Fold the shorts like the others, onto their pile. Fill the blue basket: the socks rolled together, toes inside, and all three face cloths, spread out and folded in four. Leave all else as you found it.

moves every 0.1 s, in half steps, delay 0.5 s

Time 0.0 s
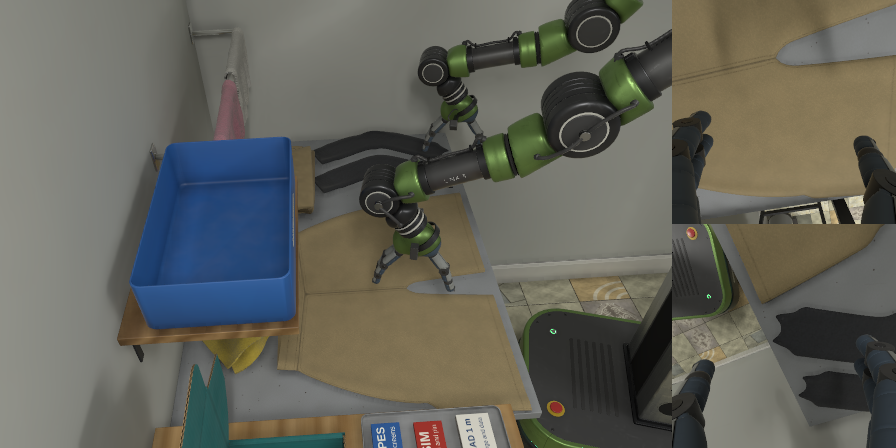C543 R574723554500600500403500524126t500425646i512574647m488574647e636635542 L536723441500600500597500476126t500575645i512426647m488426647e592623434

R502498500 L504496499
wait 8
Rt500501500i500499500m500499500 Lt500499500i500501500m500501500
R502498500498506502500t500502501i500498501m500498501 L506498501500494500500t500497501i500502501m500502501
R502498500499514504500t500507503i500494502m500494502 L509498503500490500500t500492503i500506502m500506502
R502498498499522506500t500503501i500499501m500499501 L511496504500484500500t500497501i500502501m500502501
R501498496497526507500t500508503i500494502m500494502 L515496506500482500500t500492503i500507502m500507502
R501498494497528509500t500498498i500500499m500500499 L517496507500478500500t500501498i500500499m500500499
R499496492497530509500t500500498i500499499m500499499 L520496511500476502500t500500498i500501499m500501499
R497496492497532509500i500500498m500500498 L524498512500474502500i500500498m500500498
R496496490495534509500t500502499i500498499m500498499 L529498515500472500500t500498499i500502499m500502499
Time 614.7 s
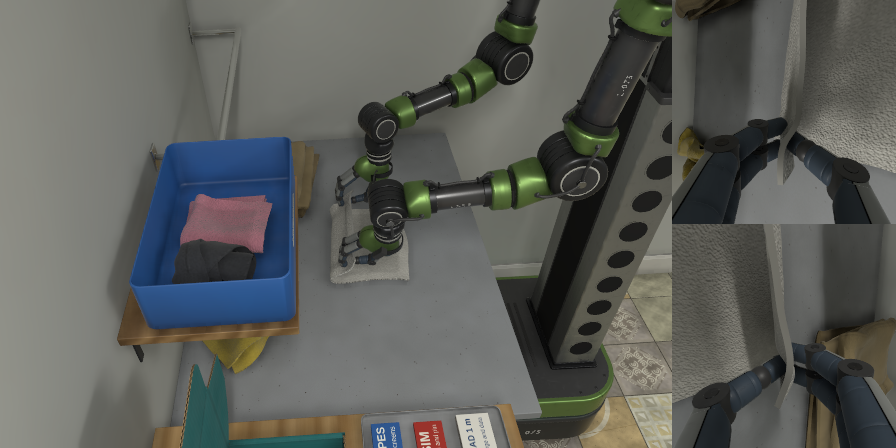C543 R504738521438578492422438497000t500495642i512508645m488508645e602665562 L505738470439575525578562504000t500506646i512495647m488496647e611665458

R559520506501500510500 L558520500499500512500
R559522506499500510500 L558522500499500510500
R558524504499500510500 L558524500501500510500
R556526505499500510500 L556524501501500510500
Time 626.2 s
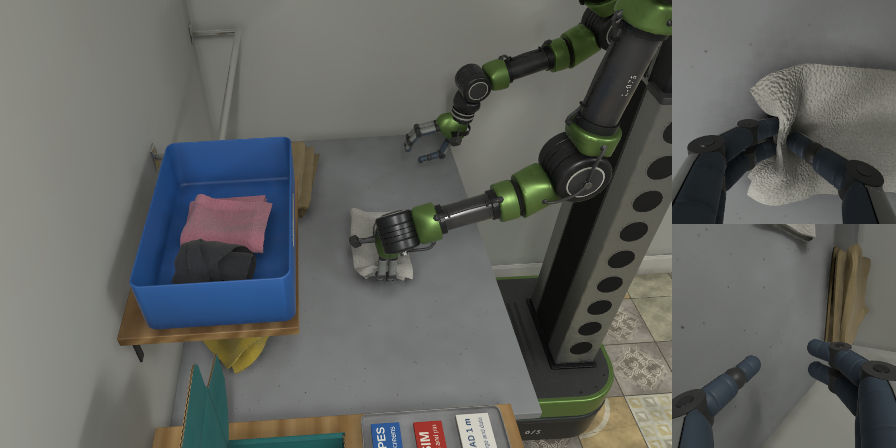C543 R551731562423564497436423497043t500470646i512530647m488530647e662652577 L523748472494599513496487599005t500510642i512489644m488487645e607665457

hold
hold
hold
Li500513494
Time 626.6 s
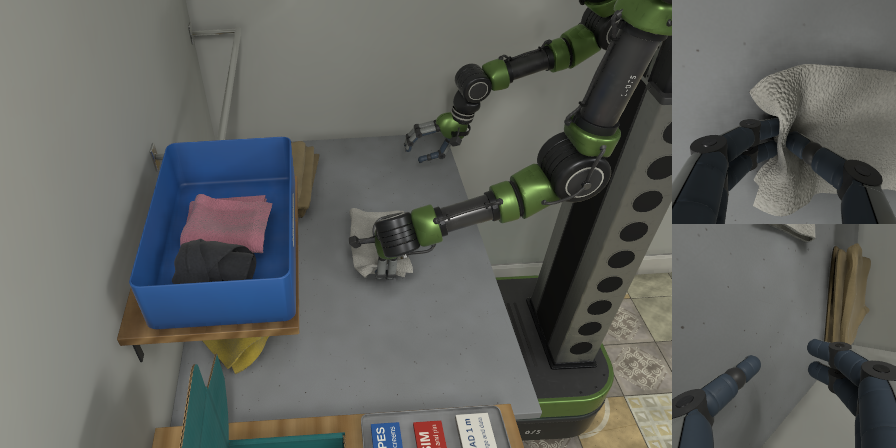C543 R551731562423564497436423497043t500470646i512530647m488530647e662652577 L523748473494598517496483598003t500510642i512491644m488489645e607665456

Lt500483491m500514494
hold
hold
hold
hold
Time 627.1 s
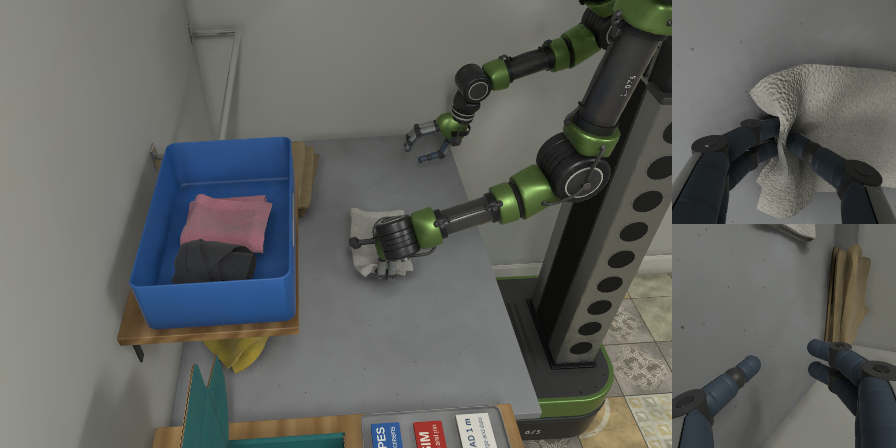C543 R551731562423564497436423497043t500470646i512530647m488530647e662652577 L523748473494598519496481598002t500510642i512491644m488489645e606665456

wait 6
L502496504496500500500
L502490506492500500500
L501480510488500501500
L501472514486500501500
L501466518484500503500
L501466520484500503500
L501470524482500501500
L500472526482500501500
L500476532482500501500
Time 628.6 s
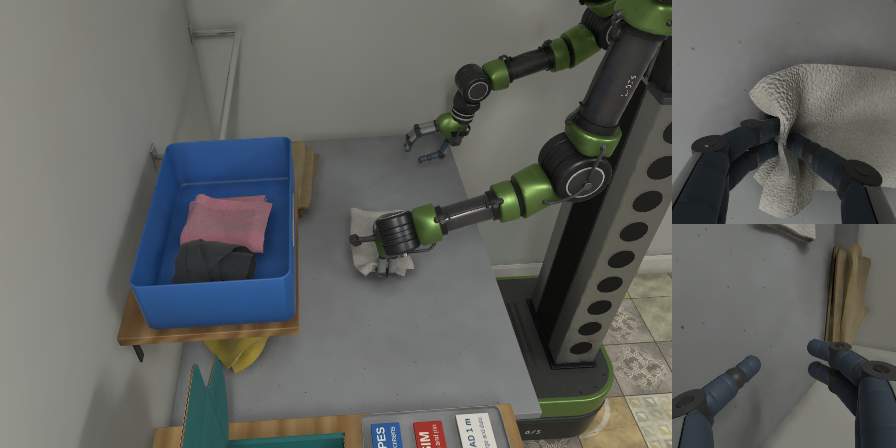C543 R550731562423564497436423497043t500470646i512530647m488530647e662652577 L523747474494599515496485599002t500510642i512491644m488489645e608665457

L500478536480500501500
L498480540480500501500t500484492
L499484542480500501500
L499486544478500501500i500514494
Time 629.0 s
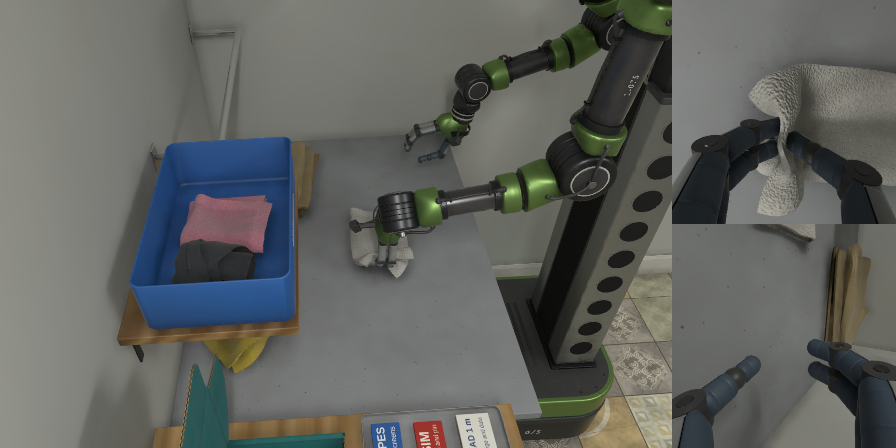C543 R551731562423564497436423497043t500470646i512530647m488530647e662652577 L523741477493600505496494600002t500509642i512491644m488489645e611665458

L499490546478500501500
L499492548476500499500
L499494550476500499500t500484492
L499498552474500500500
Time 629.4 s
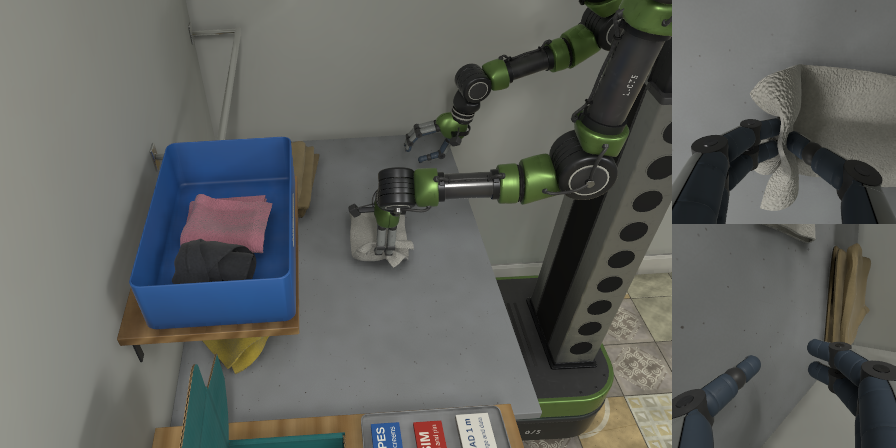C543 R550731562423564497436423497043t500470646i512530647m488530647e662652577 L522738482493600494496505600002t500509642i512491644m488489645e612666459

L499504556474500500500
L499508556474500500500
L499512556474500500500m500515494
L499514548476500499500
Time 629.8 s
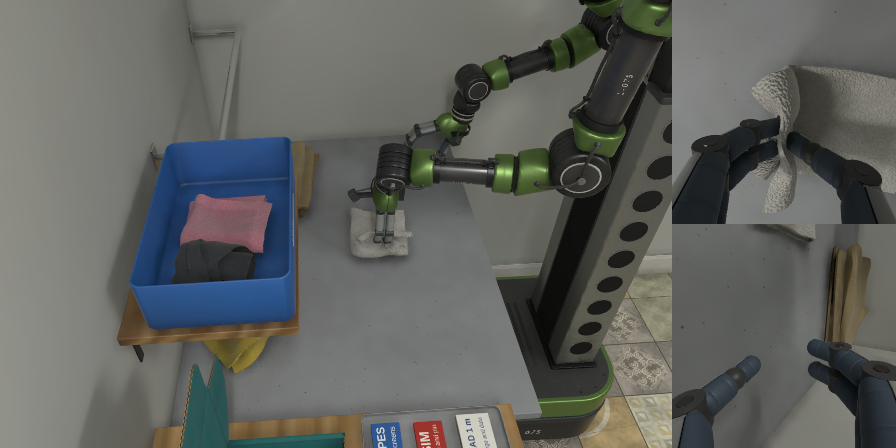C543 R550731562423564497436423497043t500470646i512530647m488530647e662652577 L522737489492598481496518598002t500509642i512490645m488489645e609665461

L500512538480500499500t500484492
L501508522486500499500m500515493
hold
hold
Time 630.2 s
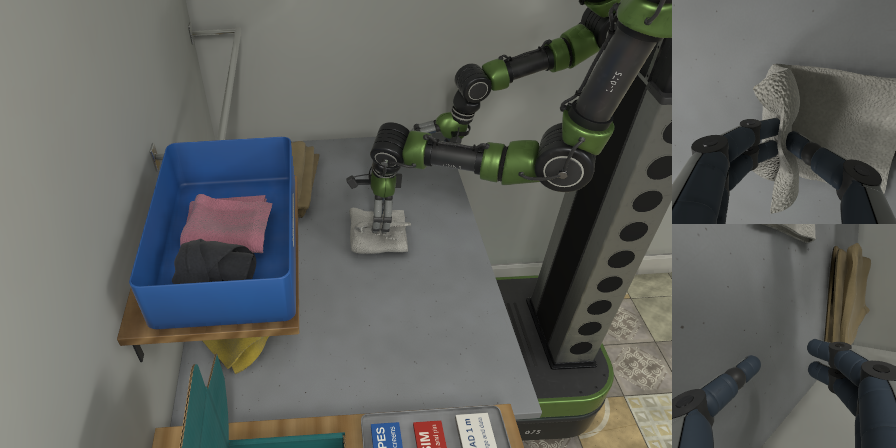C543 R550731562423564497436423497043t500470646i512530647m488530647e662652577 L522737498493594467496533594002t500509642i512490645m488489645e603664465

hold
hold
L501504510492500500500
L499510520486500499500
